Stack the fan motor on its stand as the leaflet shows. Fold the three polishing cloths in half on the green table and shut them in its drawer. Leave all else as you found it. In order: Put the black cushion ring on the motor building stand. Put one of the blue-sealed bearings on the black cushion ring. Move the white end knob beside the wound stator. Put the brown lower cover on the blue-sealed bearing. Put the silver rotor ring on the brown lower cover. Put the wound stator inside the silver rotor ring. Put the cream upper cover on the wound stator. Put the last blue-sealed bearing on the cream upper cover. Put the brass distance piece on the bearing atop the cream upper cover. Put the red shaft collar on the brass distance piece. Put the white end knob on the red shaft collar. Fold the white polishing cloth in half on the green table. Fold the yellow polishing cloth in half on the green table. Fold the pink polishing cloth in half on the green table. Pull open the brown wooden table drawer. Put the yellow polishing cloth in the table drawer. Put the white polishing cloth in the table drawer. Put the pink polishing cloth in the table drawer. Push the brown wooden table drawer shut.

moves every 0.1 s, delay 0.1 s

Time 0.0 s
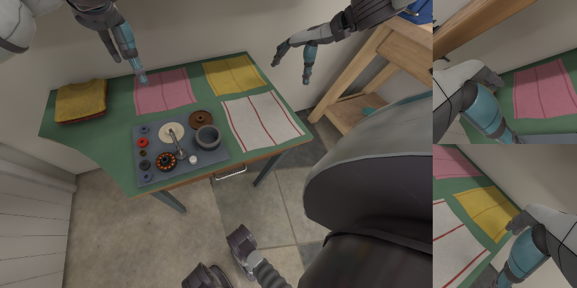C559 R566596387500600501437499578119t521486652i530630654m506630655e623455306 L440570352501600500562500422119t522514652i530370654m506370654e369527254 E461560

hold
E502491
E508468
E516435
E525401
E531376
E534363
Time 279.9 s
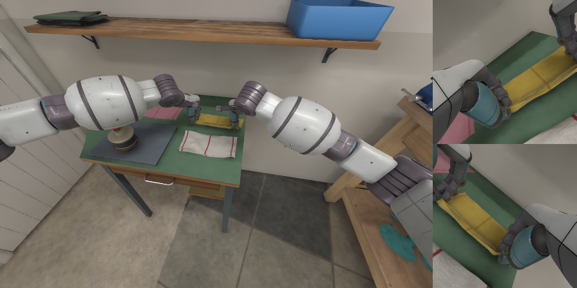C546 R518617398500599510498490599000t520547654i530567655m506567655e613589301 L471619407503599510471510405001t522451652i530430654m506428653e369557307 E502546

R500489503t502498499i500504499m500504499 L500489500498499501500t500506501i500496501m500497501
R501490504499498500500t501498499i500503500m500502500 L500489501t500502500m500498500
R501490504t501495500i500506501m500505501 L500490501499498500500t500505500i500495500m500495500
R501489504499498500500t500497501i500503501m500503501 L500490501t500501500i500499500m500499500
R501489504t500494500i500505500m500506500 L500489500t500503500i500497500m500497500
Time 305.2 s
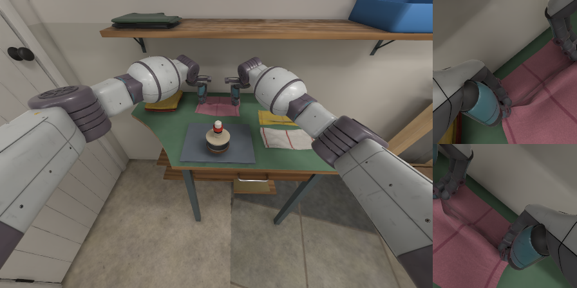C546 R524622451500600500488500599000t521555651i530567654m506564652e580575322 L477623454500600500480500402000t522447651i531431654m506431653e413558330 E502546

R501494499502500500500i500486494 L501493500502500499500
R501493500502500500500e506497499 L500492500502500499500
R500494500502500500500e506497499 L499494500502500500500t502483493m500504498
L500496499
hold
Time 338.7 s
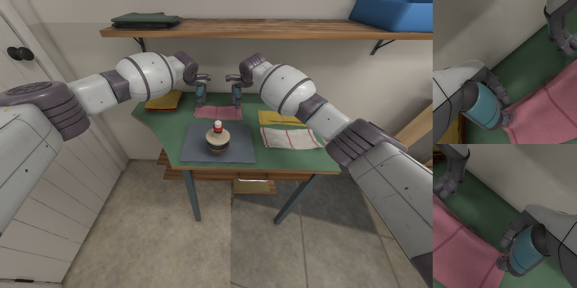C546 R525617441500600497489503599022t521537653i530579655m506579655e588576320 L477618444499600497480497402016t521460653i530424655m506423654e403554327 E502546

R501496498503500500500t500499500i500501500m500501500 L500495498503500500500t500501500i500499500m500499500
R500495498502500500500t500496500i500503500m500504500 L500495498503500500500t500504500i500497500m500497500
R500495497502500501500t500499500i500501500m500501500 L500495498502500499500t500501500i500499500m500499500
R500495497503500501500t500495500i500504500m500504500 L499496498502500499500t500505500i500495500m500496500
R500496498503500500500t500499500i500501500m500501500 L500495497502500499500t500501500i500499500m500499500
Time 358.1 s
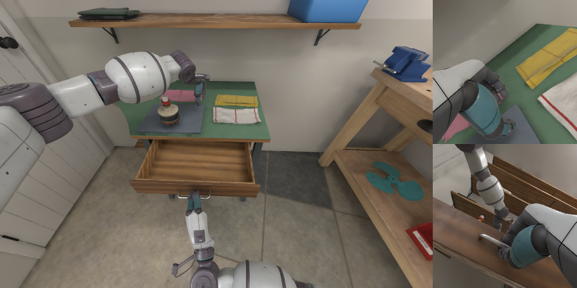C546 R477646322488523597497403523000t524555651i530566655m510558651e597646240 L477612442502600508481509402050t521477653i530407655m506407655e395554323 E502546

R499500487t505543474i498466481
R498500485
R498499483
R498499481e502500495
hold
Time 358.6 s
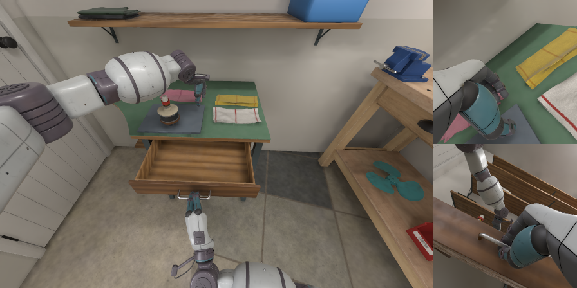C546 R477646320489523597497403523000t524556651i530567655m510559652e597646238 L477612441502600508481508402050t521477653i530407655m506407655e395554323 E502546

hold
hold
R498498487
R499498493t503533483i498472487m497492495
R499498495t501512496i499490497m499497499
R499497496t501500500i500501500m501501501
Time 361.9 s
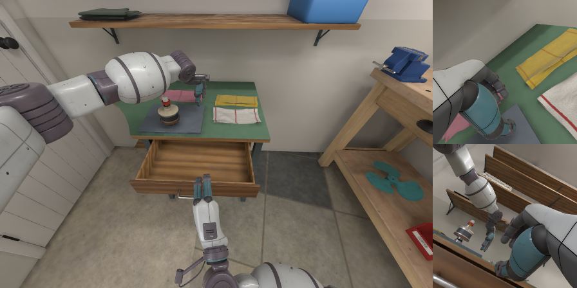C546 R487621319488536593495407535041t521528653i530588655m505589654e609640240 L477612442502600508481509402050t521477653i530407655m506407655e395554324 E502546

R518484534491499499500i500501500e514485520
R518484534491500499500t500499500i500502500m500501500e514483522
R518484534491500499500i500501500e513481524
R518485534491499498500t500498500i500501500m500501500e514480524
R519485535490499498500e514479524
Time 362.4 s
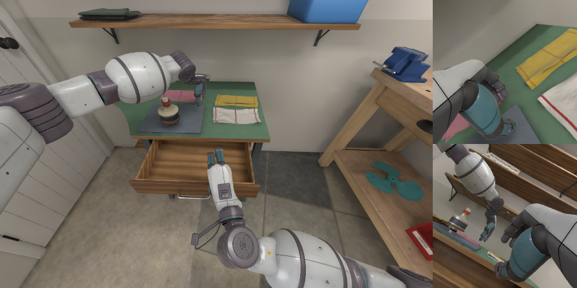C546 R497613337488551585493414551044t521526653i530590655m505590654e616632251 L477612442502600508481509402050t521477653i530407655m506407655e395554324 E502546

R520486535490500499500e514476524
R520490534490500499500e514475523
R521493535489500498500e515474521
R521494535489500498500e515473521
R522494536489500498500e514472520
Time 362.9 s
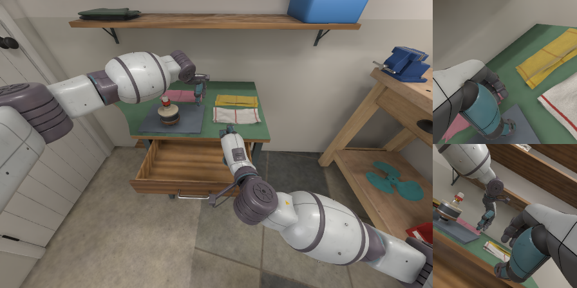C546 R507607355489567574490425566046t521525653i530591655m505591654e624619263 L477612442502600508481509402050t521477653i530407655m506407655e395554324 E502546

R521496535489499499500e513473518
R522495536489500499500e512473517
R522495536489500498500e509473518
R522494536489500498500e508473518
R522496535489499498500e507474517
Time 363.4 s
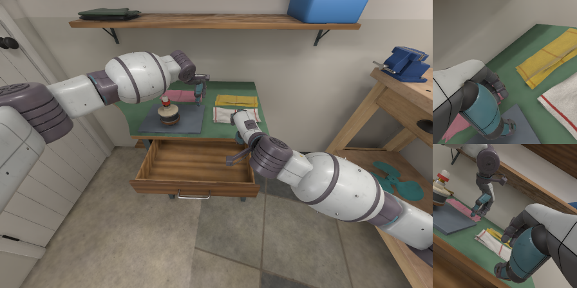C546 R519605374492580559488441579046t521525653i530591655m505591654e630604273 L477612442502600508481509402050t521477653i530407655m506407655e395554324 E502546

R521495536489499499500e505475517 L502500501
R521494536489500499500e502476517 L505500502
R521495536489500499500 L509500504i500501500m500501500
R521497536489500498500 L513501506500499500500
R519500537490500498500 L516501508t500499500
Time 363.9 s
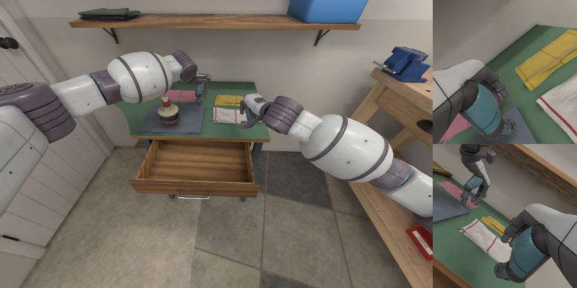C546 R530603392494591541486459590046t521525653i530591655m505591654e632591283 L479612443502600508481509402050t521477653i530407655m506407655e397554325 E502546

R516503538492500499500 L517501508499499500500
R514506538493500499500e489488519 L516501508i500501500m500501500
R513507539493500499500e487488520 L516501507500499501500
R513507539494500499500e484490521 L516501507t500499500i500501500
R512508539494500499500e482491521 L515502508500499500500
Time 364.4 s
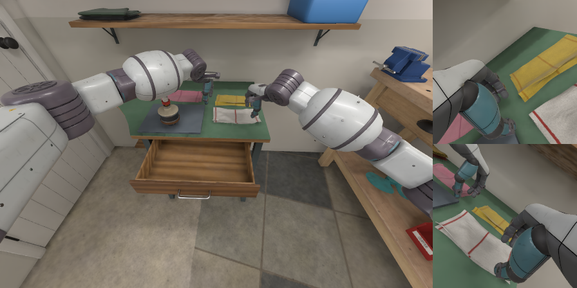C546 R539605412496597525484474595046t521525653i530591655m505591654e626584293 L487613446502600507482507402048t521476653i530408655m506408654e407554328 E502546

R512509539494500499500 L515504508
R512508539494500498500 L515505508500499500500
R512509539494500498500 L515506508
R511509539494500499500 L515506508499499500500
R509512539495501499500 L514507508
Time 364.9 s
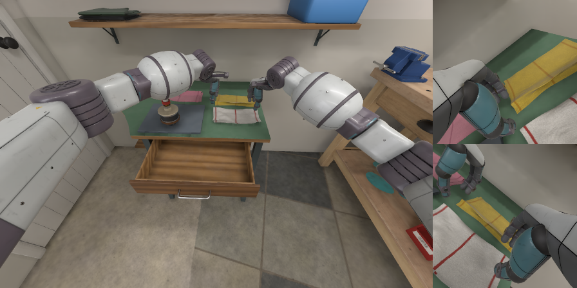C546 R545610432498599512483487598046t521525653i530591655m505591654e614579305 L495615451501600507484507402047t522475653i530409655m506408654e417555331 E502546

R507515538497501499500 L514507508e521498504
R505515533498500499500 L512507507500499501500e520498503
R503512525499500499500 L510504505
R502509516 L507504503
R501506507 L502503501
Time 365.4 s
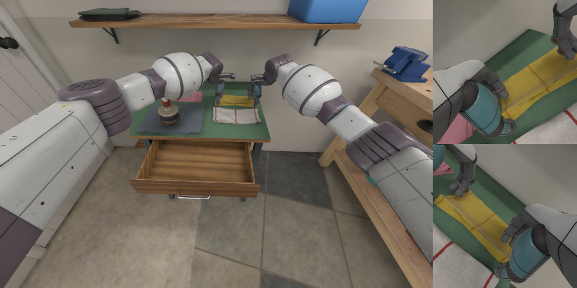C546 R549616449499600505483495599046t521525653i530591655m505591654e598575316 L502618454501600505485505401047t522475653i530409655m506408654e429556333 E502546

R500504502 L500504500
R500505499 L500505500
R500507499 L500506500
R501507500 L500507500
R501507500 L500507500
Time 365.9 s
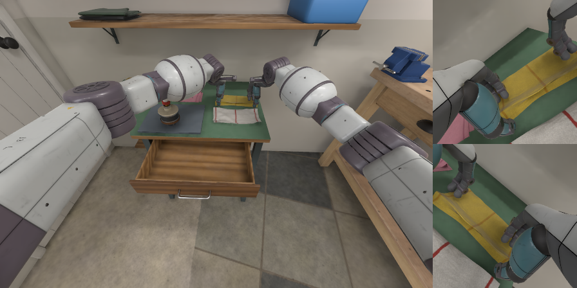C546 R549619451499600505484495599046t521525653i530591655m505591654e596576316 L503621455501600505485505401047t522475653i530409655m506408654e430557333 E502546

R500506500 L500506500
R499505500 L500505500
R500504500 L500504500
Rt501500500
hold
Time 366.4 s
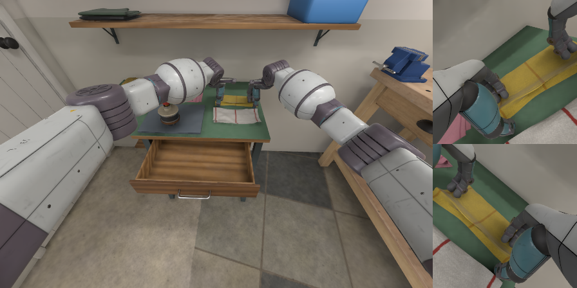C546 R549622452499600505484495599046t520525653i530591655m505591654e596577316 L503623455501600505485505401046t521475653i530409655m506408654e430559333 E502546

hold
Rt501502500i500499500 L500503501t500499500i500501500
Rt501505500i500497500m500499500 Lt500495500i500503500m500502500
Rt501506499i500496499 Lt500494499i500504499
Rt501507499i500496499m500498500 Lt501492499i500504499m500503499
Rt501507499i500497500m500498500 Lt501493499i500504500
Ri500498500 Lm500502500
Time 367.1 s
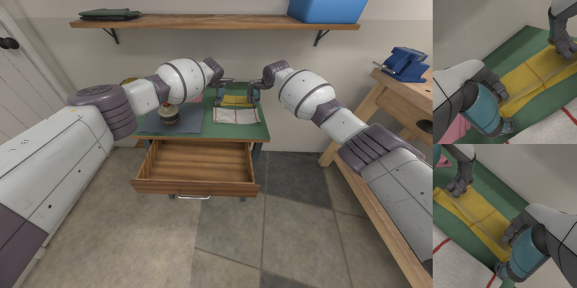C546 R549622451499600505484495599040t521528653i530587654m505590654e595577317 L503623455501600505485505401040t521472653i530413654m506410654e431559333 E502546

Rm500498500 Lm500502500
Rt501505500i500498500m500498500 Lt500496499i500502499m500502500
Ri500499500 Lt500496500m500502500
Rt500505500i500498500m500498500 Lt500496500i500502500m500502500
Rt500505499i500498500m500498500 Lt500497500
Rt500506499i500497500m500498500 Lt500496499i500502500m500502500
Rm500498500 Lm500502500
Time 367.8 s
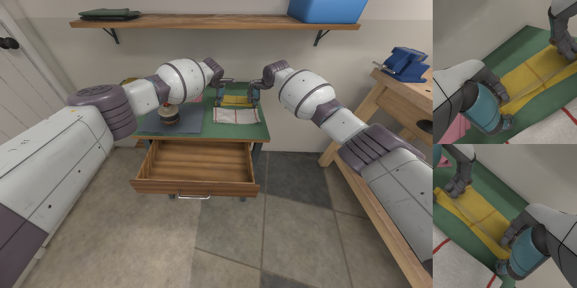C546 R549622451499600505484495599031t521533653i530583654m506585654e596577317 L503624455501600505485505401029t522466653i530417654m506415654e431559333 E502546

Rt500505500i500498500m500498500 Lt500496500i500502500m500502500
Rt501505500i500498500m500498500 Lt500497500
Rt501505499m500498500 Li500502500m500501500
Ri500498500m500498500 Lt500498500m500502500
Rt500498501i500501501 Lt500497500i500502500
Rt499499501i500500501m500498500
R500502501t500501500i500499500m500499500 Lt500496499i500502500m500502500
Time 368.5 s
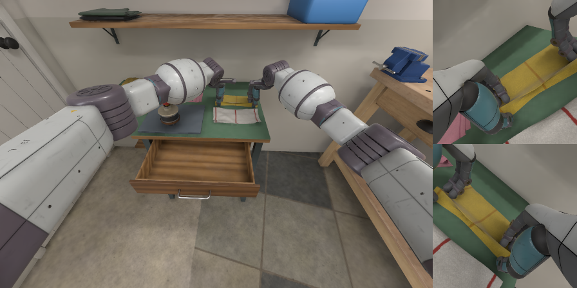C546 R549622451499600505484495599023t522537653i530580655m506581654e596577316 L503624455501600505485505401022t522462653i530421654m506419654e431559333 E502546

Rt500505499i500496499m500498500
Rt500506499i500495499m500498500 Lt500497499i500502500m500502500
Lt500497500
Rt500504499m500498499 Lm500501500
Rm500498500 Li500501500m500501500
Rt500503500i500499500 Lt500497500i500502500m500502500
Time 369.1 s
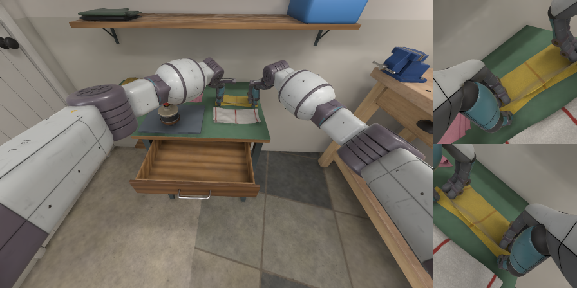C546 R549622451499600505484495599013t522542652i530574654m506577654e596577316 L503624455501600505485505401016t522459652i530424654m506421654e431559333 E502546

Rt500502500 Lt500497499
Rt500503500i500498500m500499500 Lt500496499i500502500m500502500
Rm500498500 Lm500502500
Rt500503499i500498499 Li500502500
Ri500498500m500498500 Lt500498500
Rt500503500 Lt500498500m500501500
Rt500502500i500499500 Li500502499
Rt500502500m500498500 Lt500497500m500502500
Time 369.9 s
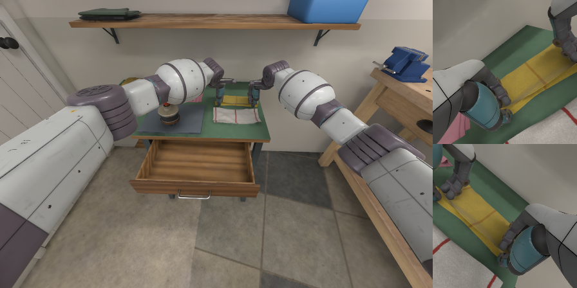C546 R549622451499600505484494599007t522546652i529571654m506575654e596577316 L503624455501600505485505401008t522454652i530427654m506425654e430559333 E502546

Rt500503499i500498499
Li500501500
Lt500498499i500501500m500501500
Ri500499500 Lm500501500
Rt500501500 Lt500498499i500501500
Lm500501500
Rm500499499
hold
Rm500499500
Rm500499500 Li500501500
Rt500501500
hold
Ri500499500
L501501500
Rt500502500m500499500
Lt500498500
Ri500498500m500498500
hold
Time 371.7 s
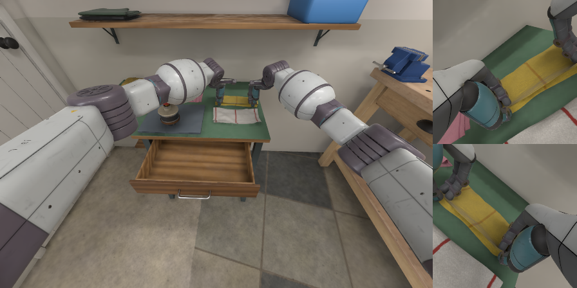C546 R549622451499600505484494599002t522549652i529569654m506572654e596577316 L503624455501600505485505401003t522452652i530430654m506428654e431559333 E502546

Rt500505498i500496499m500497499 Lt500496499i500503499m500502500
Rt501512496i500491497m500495498 Lt501489496i500508497m500504498
Rt502518493i500487495m501493497 Lt502482493i500512495m500506497
Rt502518493
L500501500i499512496
Ri499487495
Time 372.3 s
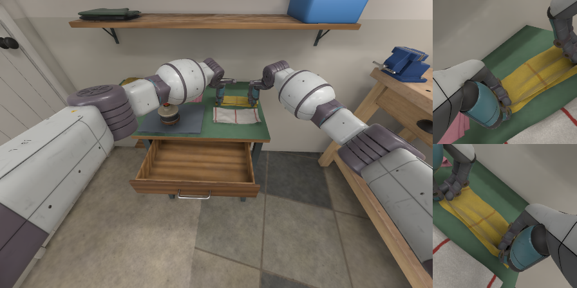C546 R549622451499600506484494599000t522551651i530568654m507566652e596577316 L503624455501600505485505401000t522450651i530431653m506431652e431559333 E502546

hold
Lt502482494m501504499
Rt502517493 Lt502482493
hold
R500498501e501495501 L500498501t502482493i500513495m500505498
R500495501 L500495501
R500490501 L500490501
R500488500 L500487501m500505498
R500485501 L500484501
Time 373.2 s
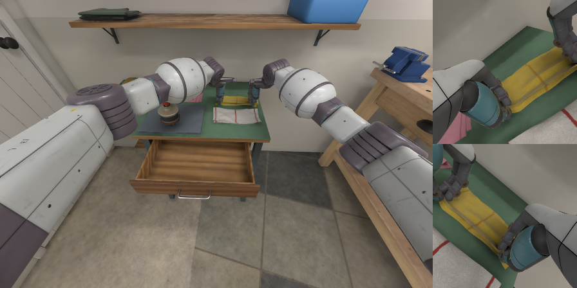C546 R549620452499600505484495599000t522551651i530568654m507566652e596575316 L503622455501600505485505401000t522450652i530431654m506431653e430558333 E502546

R500485501 L500484501
R500485501 L500485501
R500486502 L500487501
R500489502 L500489501
R500492501 L500492501
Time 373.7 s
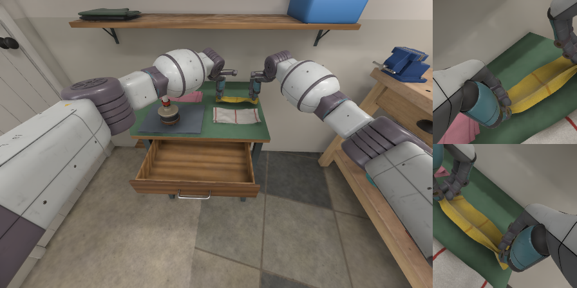C546 R549613452499600506484494599000t522551651i530568654m507566652e596572318 L503614455501600505485505401000t522450652i530431654m506432653e430555334 E502546

R500496500 L500496500
L500498500
hold
hold
hold
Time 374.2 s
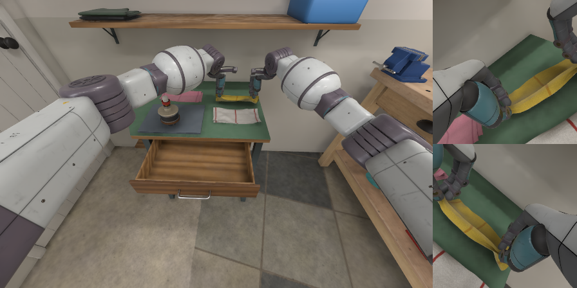C546 R549611452499600505484494599000t522551651i530568654m507566652e596571318 L503612456501600505485505401000t522450652i530431654m506432653e430554334 E502546

hold
hold
R500500499
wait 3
R500494501 L500494501e500494501
R500487502 L500487502e500490501
R500478503 L500478503e502488501
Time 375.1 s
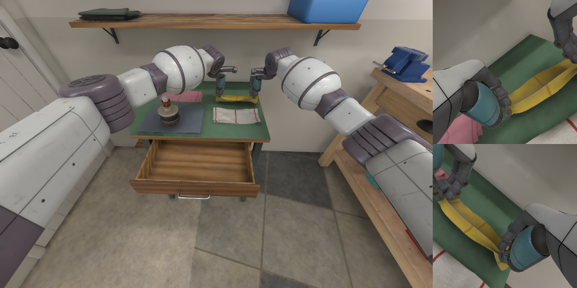C546 R549610452499600505484495599000t522551651i530568654m507566652e596571318 L503611456501600505485505401000t522450652i530431654m506432653e430553334 E502546

R500472504 L500474502e502487501
R500471503 L500470502e501485501
R500473501 L500473500e500486501
R500476497 L500476496
R499478491 L499477491
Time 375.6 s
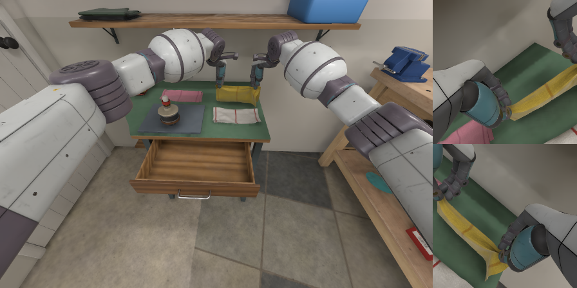C546 R549596454499600505484494599000t522551651i530568654m507566652e595564320 L503598457501600505485505401000t522450652i530431654m506432653e431546334 E502546

R498481484 L497481484
R497483480e518496493 L497483479
R496487476 L496487476
R495489474 L494490475
R493493474499500500500 L493493474e472495493
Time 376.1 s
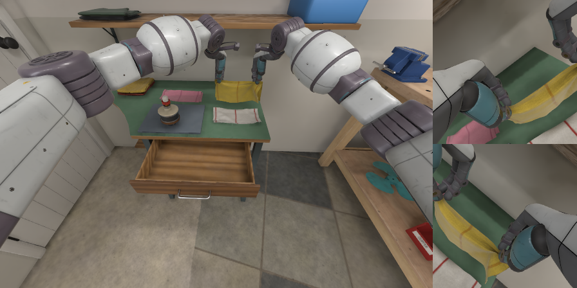C546 R548587445499600506484494599000t522551651i530568654m507566652e603562317 L502588448501600506485506401000t522450652i530431654m506432653e420541333 E502546

R491495474 L491495473e472495493
R490498473 L489498473e472498492
R488500473 L488501473498500500500e474501492
R488500474 L488501474e475500491
R487501473498500500500 L488502474e474500490
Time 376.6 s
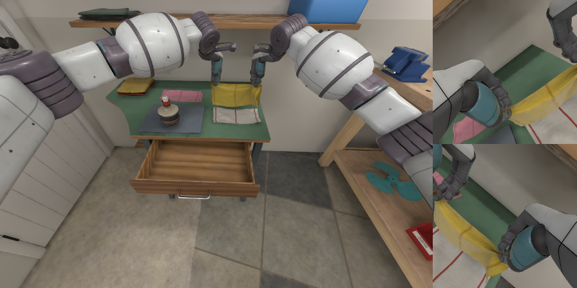C546 R543584431500600506484494599000t522551651i530568654m507566652e611565312 L497585434501600506485506401000t522450652i530431654m506432653e405540329 E502546

R488501473 L487502473e475500490
R488502473 L487502473e475501489
R487501474 L488500473e478500490
R488501474 L488502473498500500500e478501489
R488500474 L487502474e477501488
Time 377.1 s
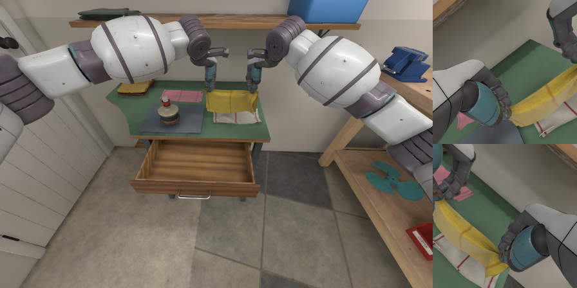C546 R537585416500600505484495599000t522551651i530568654m507566652e616568308 L490586420501600505485505401000t522450652i530431654m506432653e391540323 E502546

R487501473 L487502474e478501488
R486502473498499500500 L487502473e479501488
R487502474 L487502474e479500487
R486503475 L486503475498500500500e480501487
R485503475 L486504475e482501488
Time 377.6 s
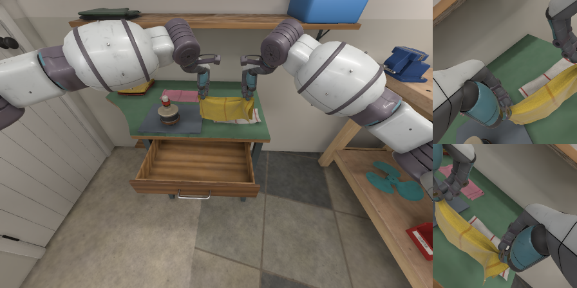C546 R530585402500600504484496599000t522551651i530568654m507566652e619570305 L483587405501600505485505401000t522450652i530431654m506432653e379541316 E502546

R485504476498500500500 L485504476498500500500e480501486
R484505476 L484505476e481501486
R483504476 L484504476498500500500
R484506476498500499500 L484506476
R485505477 L484505477
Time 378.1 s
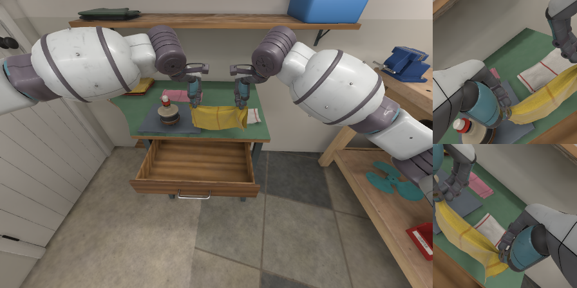C546 R521588389500600503484497599000t522551651i530568654m507566652e619572304 L475589392501600502485502401000t522450652i530431654m506432653e369542309 E502546

R485507478 L485507478498500501500
R486510480499500500500e498504500 L487511480
R489514483 L489515483
R492519487499500500500 L492520487e490505490
R494523489 L494522490e492506492
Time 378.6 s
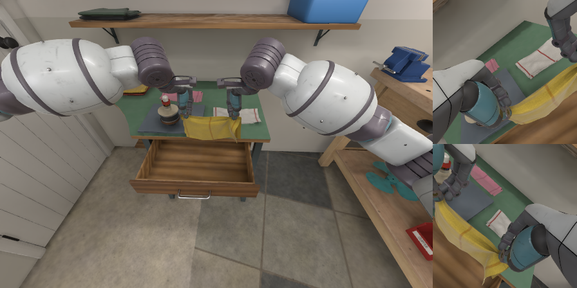C546 R514592378500600501484499599000t522551651i530568654m507566652e618575304 L468594381500600501485501401000t522450652i530431654m506432653e360544301 E502546

R497521493499500500500 L497520493e494507494
R498516496 L498516496499500500500
R499508498 L499508498
hold
hold
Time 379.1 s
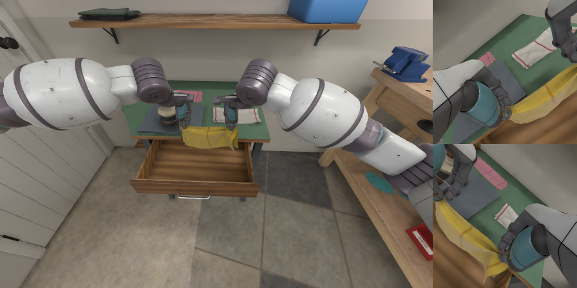C546 R512602374500600500484500599000t522551651i530568654m507566652e618580302 L466603377500600500485500401000t522450652i530431654m506432653e358547298 E502546

hold
hold
hold
R500503502502500500500 L500504501502500500500
R500507502504500501500 L500508502504500499500
R500512503506500501500 L500512503506500499500
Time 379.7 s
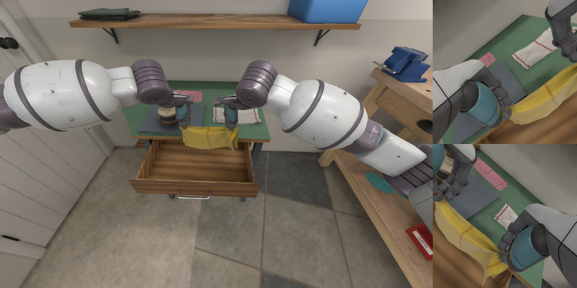C546 R512602375500600502484498599000t522551651i530568654m507566652e618580302 L466604378500600502485502401000t522450652i530431654m506432653e358548298 E502546

R501516504507500501500 L500515505507500499500
R501517505508500501500 L500517505508500499500
R500518504508500502500 L500518504509500498500
R500517503508500502500 L500517504509500498500e495511493
R501518502508500501500 L500518503508500499500
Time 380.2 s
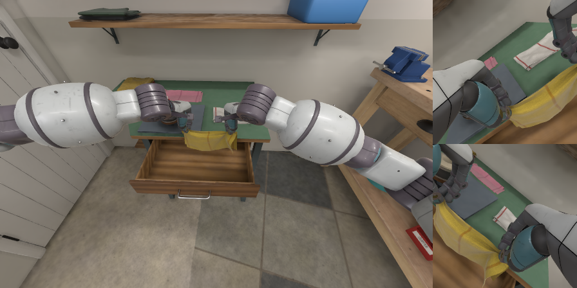C546 R512611377498599515484485598000t522551651i530568654m507566652e620586297 L466612380503599515485516402000t522450652i530431654m506432653e356554295 E502546

R501517502508500501500e506510488 L500517501507500499500
R500519500507500502500e506511488 L500519500507500499500
R500517498507500502500 L499516499507500499500
R500516495507500501500 L499515496507500499500
R500511492 L500511492
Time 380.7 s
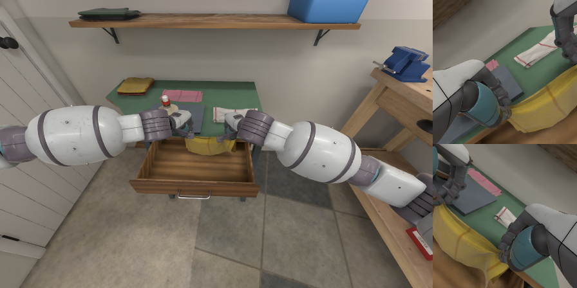C546 R512619378495596528485472595000t522552651i530568654m507566652e623593290 L466621381504596528486528405000t522450652i530431654m506432653e355561293 E502546

R500509489 L500510488
R500506486 L499507486
R499506483 L499506484
R499505483e504502494 L499505483e495500494
R498505483499500500500e504501495 L499505483499500500500
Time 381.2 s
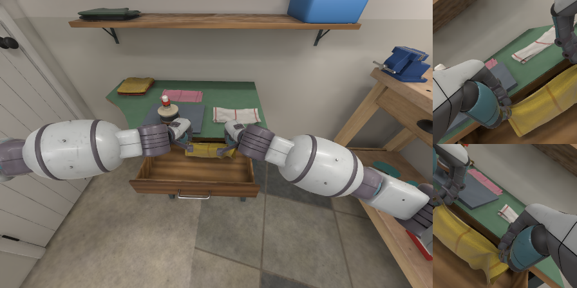C546 R512624371495595530485469594000t522552651i530568654m507566652e625597286 L466625374505595530486531406000t522450652i530431654m506432653e353565289 E502546

R499506484498500500500e502501496 L500505484498500500500
R499507484497500499500 L500507484497500501500
R500506484496500499500 L499507484496500501500
R499506485496500499500 L499506484496500501500
R499505488 L499505488497500500500
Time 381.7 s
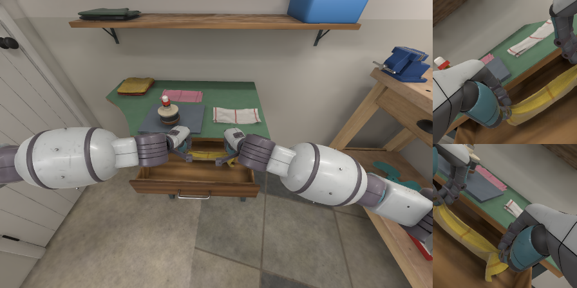C546 R512627362496596526484474595000t522552651i530568654m507566652e626598283 L465628365504596526486527405000t522450652i530431654m506432653e351565286 E502546

R499503491498500500500 L500504491498500500500
R500502495 L500502495
hold
hold
hold
